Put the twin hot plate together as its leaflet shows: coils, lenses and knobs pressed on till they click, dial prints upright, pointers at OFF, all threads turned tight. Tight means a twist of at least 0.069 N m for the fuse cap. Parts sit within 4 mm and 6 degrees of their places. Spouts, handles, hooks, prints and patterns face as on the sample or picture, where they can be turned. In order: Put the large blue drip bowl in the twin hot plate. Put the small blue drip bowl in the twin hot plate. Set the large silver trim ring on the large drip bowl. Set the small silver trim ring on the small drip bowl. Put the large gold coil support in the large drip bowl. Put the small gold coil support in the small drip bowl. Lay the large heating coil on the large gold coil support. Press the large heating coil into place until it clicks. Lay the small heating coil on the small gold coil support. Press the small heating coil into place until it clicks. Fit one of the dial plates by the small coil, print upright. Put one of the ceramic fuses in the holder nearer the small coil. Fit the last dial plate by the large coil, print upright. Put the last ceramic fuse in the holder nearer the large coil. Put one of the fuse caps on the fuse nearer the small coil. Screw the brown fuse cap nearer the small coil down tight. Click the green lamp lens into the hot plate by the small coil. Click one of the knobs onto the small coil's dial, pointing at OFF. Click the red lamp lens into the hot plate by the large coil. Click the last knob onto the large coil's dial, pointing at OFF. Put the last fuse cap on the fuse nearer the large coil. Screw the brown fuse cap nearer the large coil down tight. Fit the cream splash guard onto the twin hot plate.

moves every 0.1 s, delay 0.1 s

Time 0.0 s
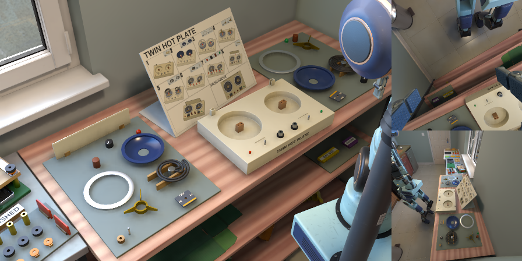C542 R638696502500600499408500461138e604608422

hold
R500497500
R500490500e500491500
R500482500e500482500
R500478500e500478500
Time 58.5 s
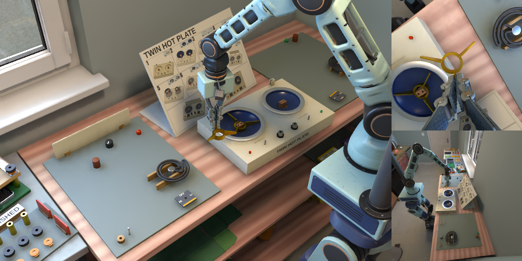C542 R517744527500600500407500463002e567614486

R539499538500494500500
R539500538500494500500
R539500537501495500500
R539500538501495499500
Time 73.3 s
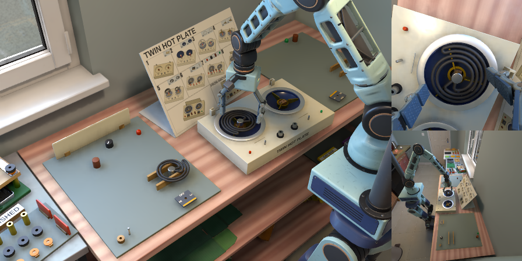C542 R537751542501600500407501537105e568615491

R500500500500500500460
R500500500500500500460
R500500500500500500460
R500500500500500500460
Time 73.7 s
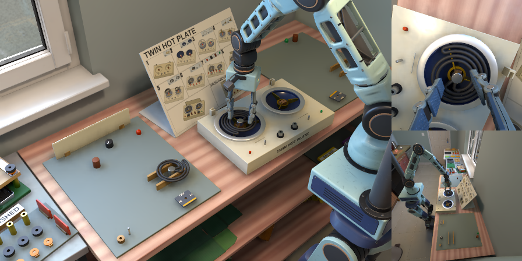C542 R537751542501600500407501537048e568615491

R500500500500500500460
hold
hold
hold
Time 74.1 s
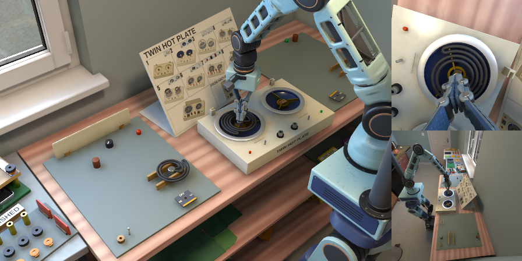C542 R537751542501600500407501537000e568615491

R500501500
R500504500
R500508500
R500510500
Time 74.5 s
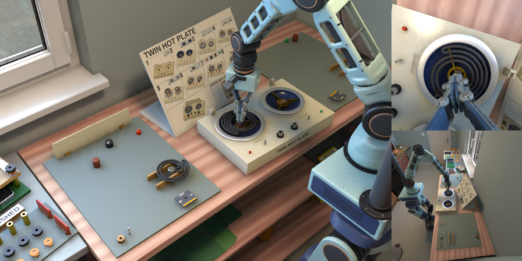C542 R537752542501600500407501537000e567615491

R500512500
R500516500
R500519500
R500520500
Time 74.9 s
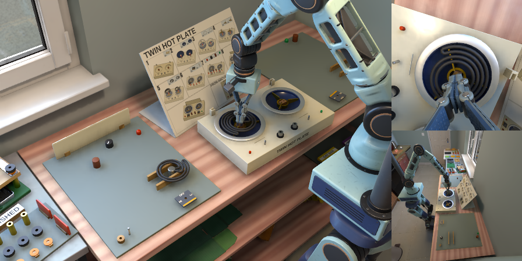C542 R537753541500600500407500537000e566616492

hold
hold
R500516500
R500509500
R500502500
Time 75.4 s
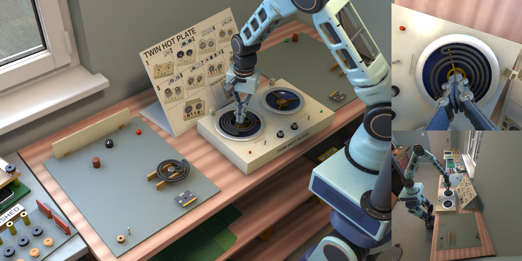C542 R537753541500600500407500537000e566617492

R500495500
R500491500
hold
hold
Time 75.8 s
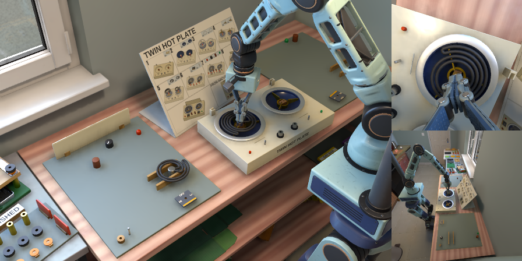C542 R537751541501600500407501537000e568615491

R500500501
hold
hold
R500500500500500500540
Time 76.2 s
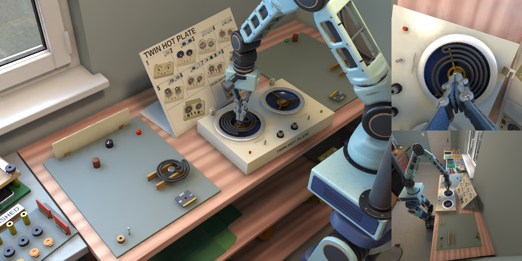C542 R537750542501600500407501537000e568615491

R500500500500500500540
R500500500500500500540
R500500500500500500540
R500500500500500500540
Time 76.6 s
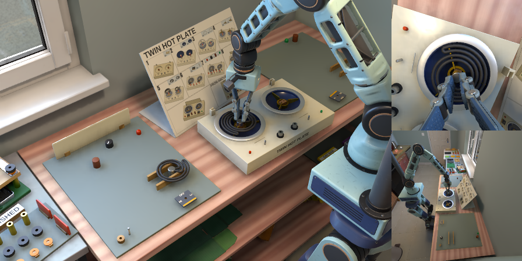C542 R537750542501600500407501537019e568615491

R500500500500500500540
R500501500500500500540
R500501500500500500540
R500500500500500500540
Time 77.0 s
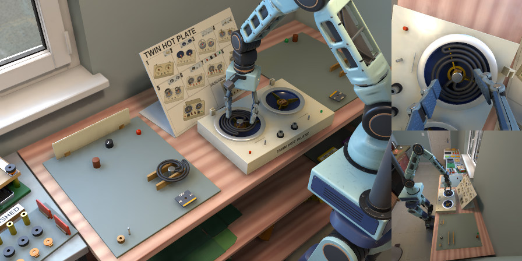C542 R537750542501600500407501537076e568615491

R500500499500500500535
hold
R500500500
R499501501
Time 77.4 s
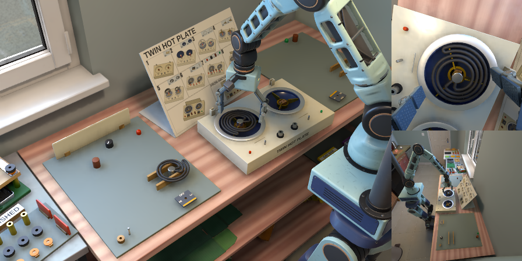C542 R537750541501600500407501537125e568615491

R498506501
R497511501
R497513501
R499513501
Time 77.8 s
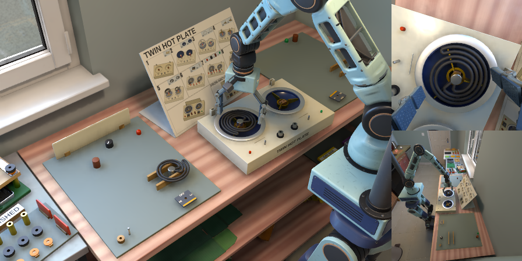C542 R536752542501600500407501537125e566617492

R500508501
hold
hold
R500500500500500500460
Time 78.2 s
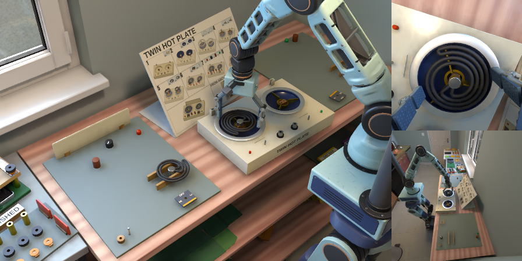C542 R536756542501600500407501537125e565618494

R500500500500500500460
R500500500500500500460
R500500499500500500460
R500501499500500500490
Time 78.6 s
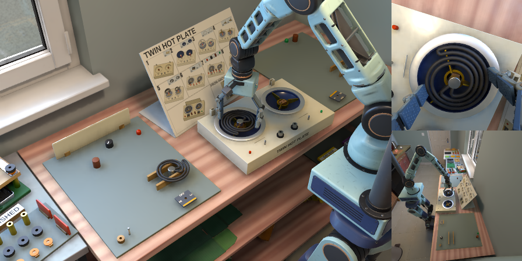C542 R536756542501600500407501537115e565618494

R500501499500500500490
R500500499500500500490
R500499499
R500497499
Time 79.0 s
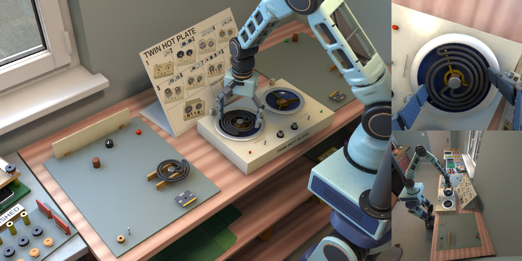C542 R536756542501600500407501537115e565618494

hold
hold
hold
R500496499
R500495499
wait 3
R500495499500500500510
hold
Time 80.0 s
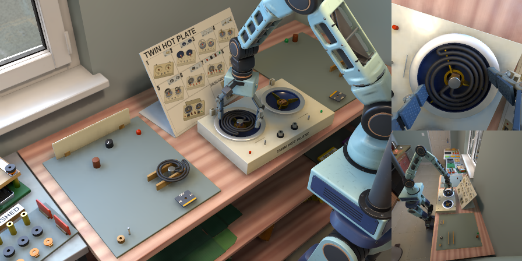C542 R536756542501600500407501537115e565618494

hold
hold
R500501501
hold
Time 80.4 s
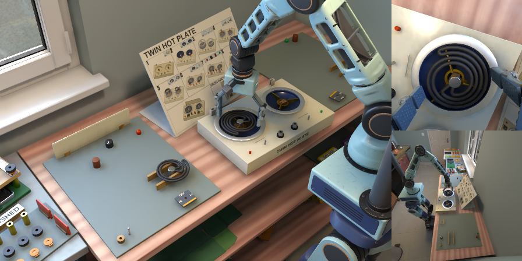C542 R536755542501600500407501537125e565618493

hold
hold
R498491499
R494483495
R481485484500499500500
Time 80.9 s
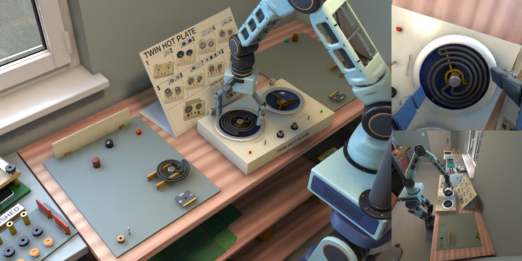C542 R535752542501600500407501537125e566617493

R468492472500498500500
R460496465
R458497463500498500500
R459498464500498500500e485508477
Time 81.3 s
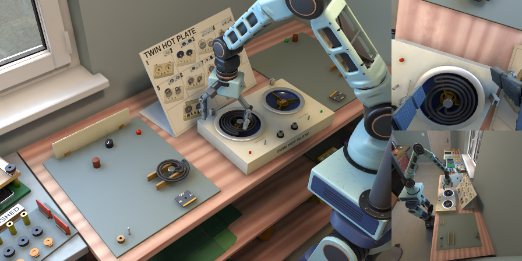C542 R523749531501600500406501535125e564616485

R459497464500498500500e485509477
R458497464e486509480
R459497465500498501500e487510482
R459498464499498501500
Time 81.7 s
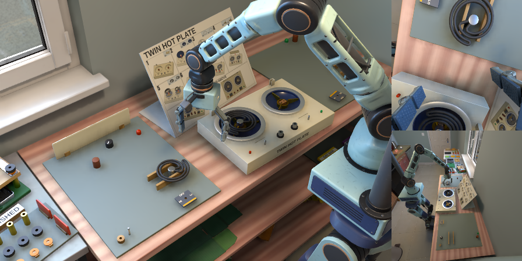C542 R503748514501600500405501532125e557620475

R458498463499498501500
R461501466500498500500
R467505472500498500500
R479512482
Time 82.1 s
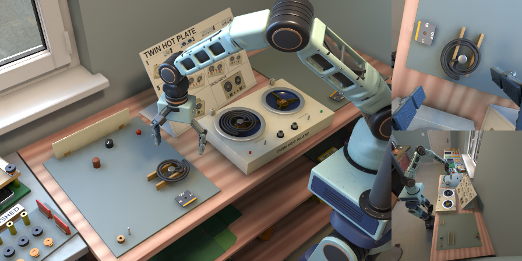C542 R486748499502600500404501529125e551626468

R492516494
R500511500
R501504501
hold
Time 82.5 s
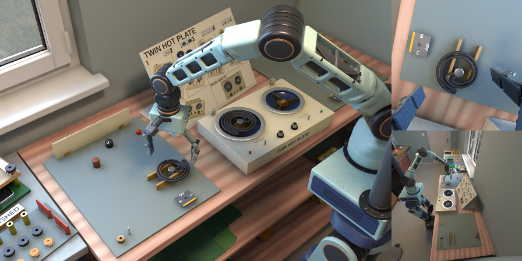C542 R483753496501600500404501529125e547631466

hold
hold
hold
R500508500500500500491
R500517500
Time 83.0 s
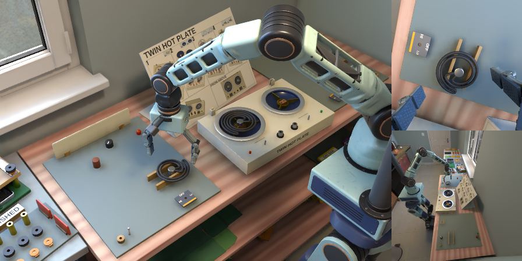C542 R482753496501600500404501529125e547631467

R500524500
R500525500
R500521500
R500514500
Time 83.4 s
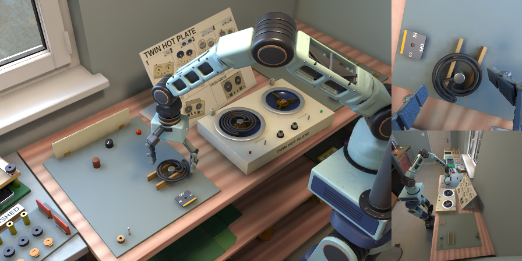C542 R483763496501600500404501529116e543635468

R500506500
hold
hold
hold
R500500500500500500460
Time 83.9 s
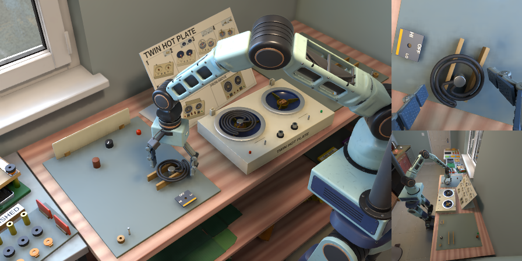C542 R483765496501600500404501529116e542637468

R500500500500500500460
R500500500500500500460
R500500500500500500460
R501500500500500500490
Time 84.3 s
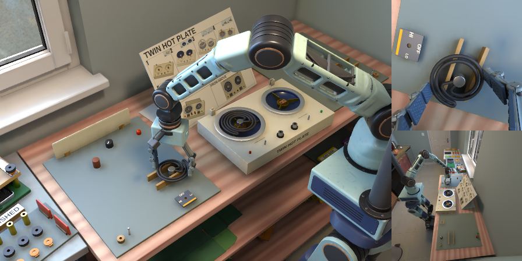C542 R483765496501600500404501529101e542637468

R501500500500500500490
R500501500500500500490
hold
R500497500
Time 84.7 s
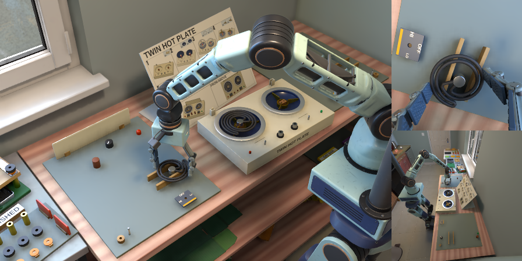C542 R483765496501600500404501529100e542637468

R500489500
R505480505500499500500
R516474513500498500500
R527474522500497500500
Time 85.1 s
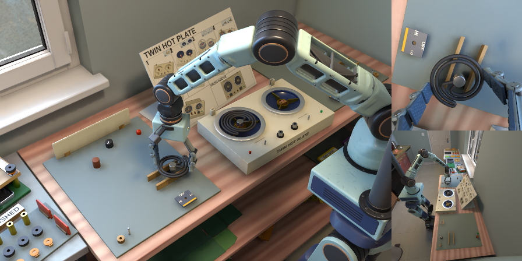C542 R484760498501600500404501528100e544634468

R535477528500496500500
R539481532500496500500
R541482533500496499500
R541483533500496499500
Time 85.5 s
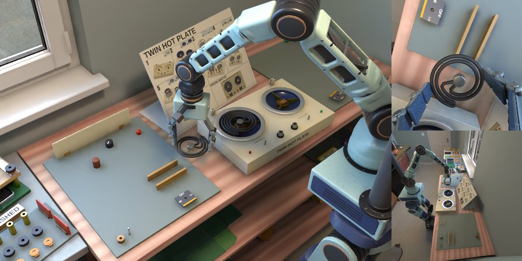C542 R500750510500600500402500522100e554623473

R541485532500495499500
R543488534500495499500
R543491535500495499500
R543494535500496499500
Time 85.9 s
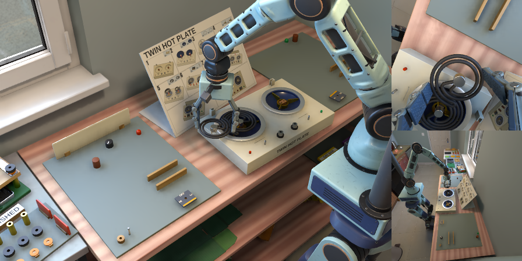C542 R516745522500600500401500516100e565615480

R542496534500496500500e515492514
R543498535501495500500e514494514
R543499534501495499500
R543500534500496499500
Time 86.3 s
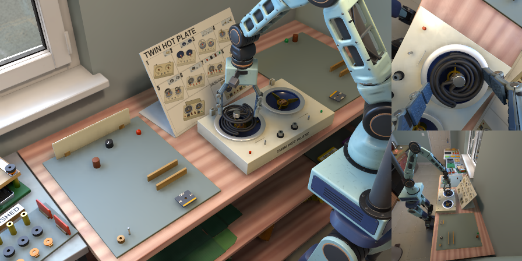C542 R537743539500600500400500508100e573611487

R542499535500496500500
R542499535500495500500
R544500535501495499500
R543500534501496499500
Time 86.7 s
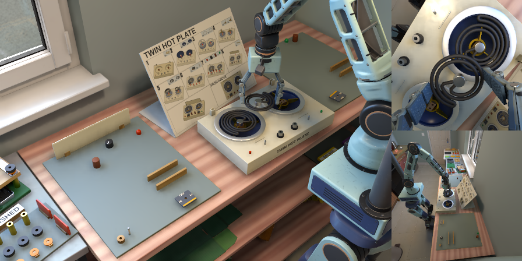C542 R553743552500600499400500502100e579610496

R543500534501495499500
R540502532500495500500
R535507529500496500500
R525512521
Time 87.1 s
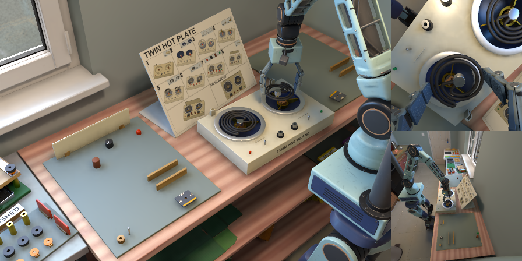C542 R573744568500600499400500494100e585611505

R511515510
R502512501
R500505499
hold
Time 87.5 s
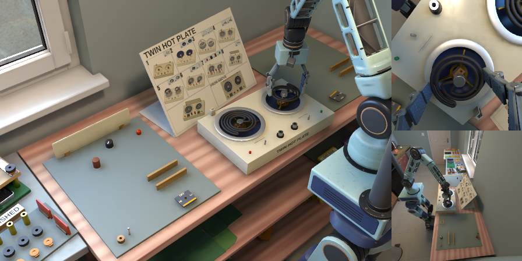C542 R578749572500600499400500493100e586615512

R500500500
hold
R499502500
R499505499500499500500
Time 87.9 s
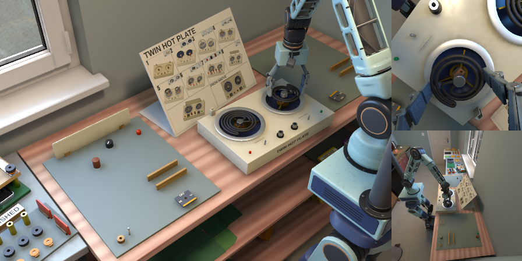C542 R578749572500600500400500493100e586615512

R499508499
R500509500
R500508500
R500508500
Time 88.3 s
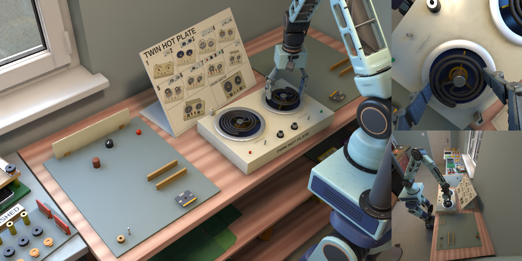C542 R578753572500600499400500492100e585616514

R501506500
R501503500
hold
hold
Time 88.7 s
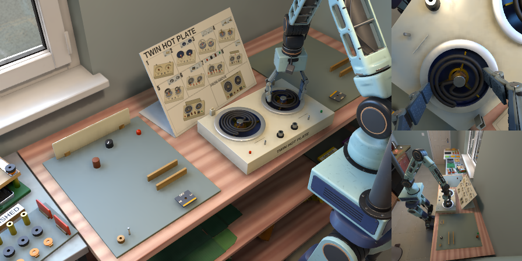C542 R578755572500600499400500492100e585617515

R500500500500500500510
hold
hold
hold
R499499500
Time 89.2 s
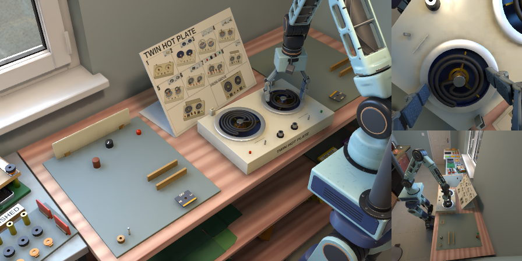C542 R578755572500600499400500492110e585617515

R499495500
R498491500
R498490500
R497491500
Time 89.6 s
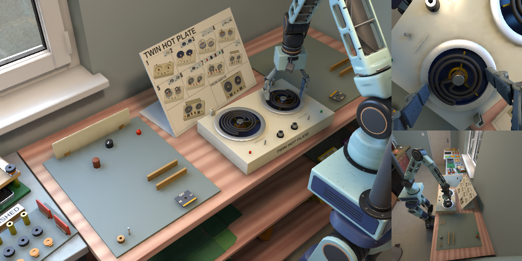C542 R577753572500600499400500492110e585616514

R498494500
hold
hold
hold
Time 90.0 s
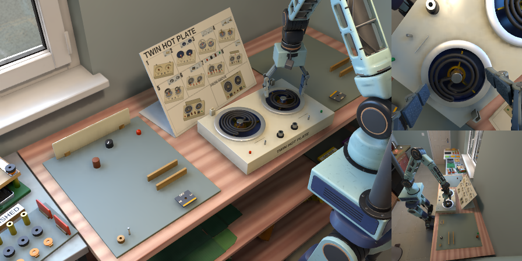C542 R577750572500600500400500492110e585615513

R500500500500500500460
R500500500500500500460
R500500500500500500460
R500500500500500500460
R500500499500500500460
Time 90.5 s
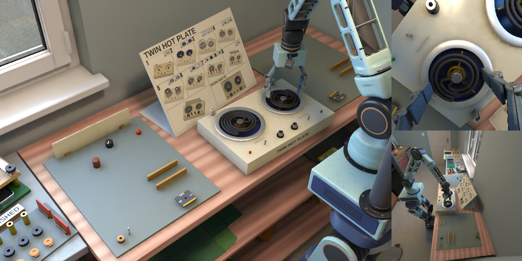C542 R577750572500600500400500492092e585615513

R500500499500500500460
R500500500500500500460
R500500500500500500460
R500500500500500500465
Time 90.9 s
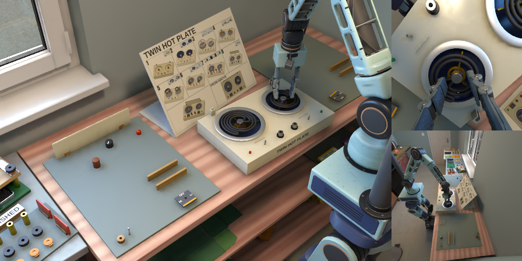C542 R577750572500600500400500492035e585615513

hold
hold
hold
R500502500
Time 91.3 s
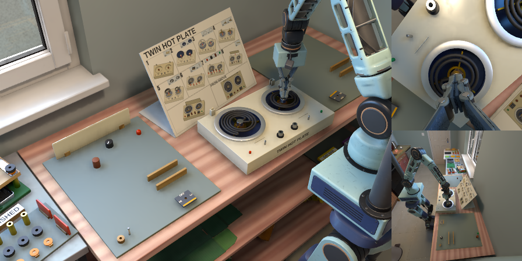C542 R577750572500600500400500492000e585615513

R500505500
R500508500
R500510500
R500512500
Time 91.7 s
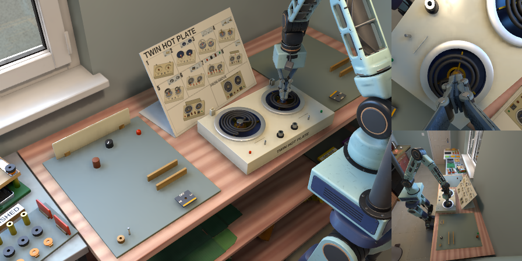C542 R577752572500600499400500492000e585616514

R500517500
R500520500
hold
hold
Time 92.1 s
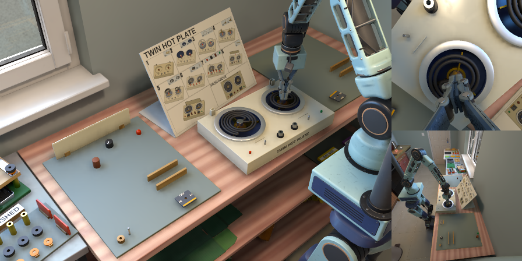C542 R576753571500600500400500492000e584617515

R500520500
R500516501
R500509501
R500502501
R500495501
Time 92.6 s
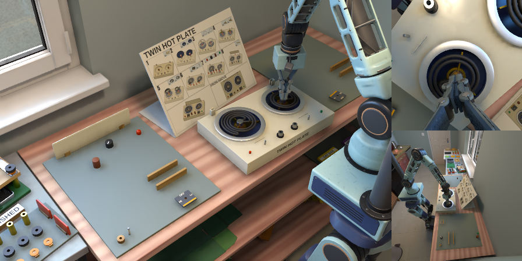C542 R576753571500600500400500492000e584617514

R500491501
hold
hold
R500500500
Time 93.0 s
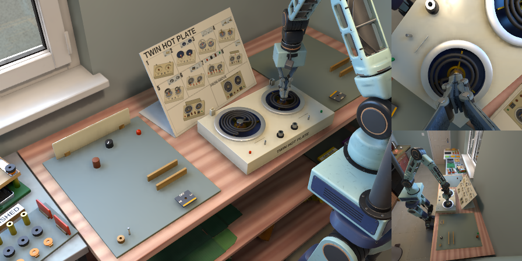C542 R577750572500600500400500492000e585615513

hold
R500500500500500500540
R500500500500500500540
R500500500500500500540
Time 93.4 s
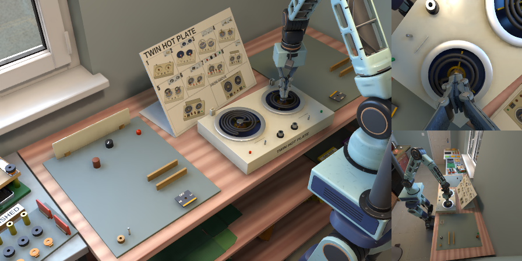C542 R577750572500600500400500492000e585615513

R500500500500500500540
R500500500500500500540
R500500500500500500540
R500500500500500500540
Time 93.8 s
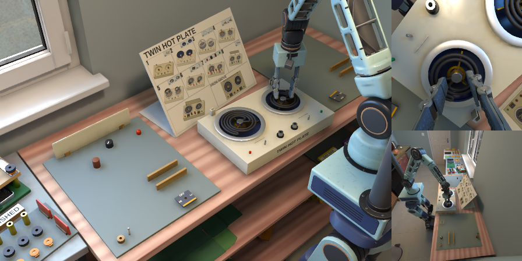C542 R577750572500600500400500492040e585615513

R500500500500500500540
R500501500500500500534
hold
hold
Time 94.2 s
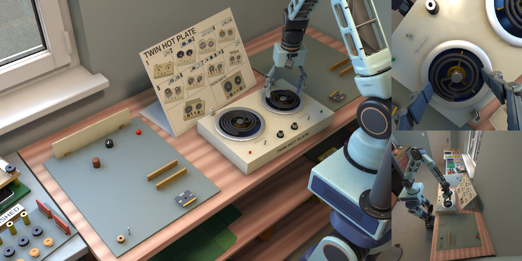C542 R577750572500600500400500492105e585615513

hold
R501502500
R504506500
R504510500
